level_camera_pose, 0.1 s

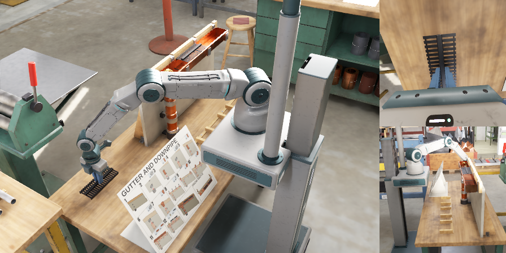R -429 1148 1058, 0 100 0, 85 0 -53, 11. Base. Camera 1211, -2 64 77, 100 4 0
R393787515500600500585500447011 B500500500

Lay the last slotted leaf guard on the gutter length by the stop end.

R394784515500600500585500447000
